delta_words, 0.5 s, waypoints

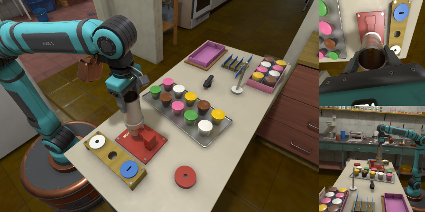R -113 425 423, 0 100 0, -50 0 -87, 64. Base. Camera 642, -3 73 69, 100 4 0

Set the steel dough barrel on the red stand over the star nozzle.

R down 12 away 1 close 4 B500500500
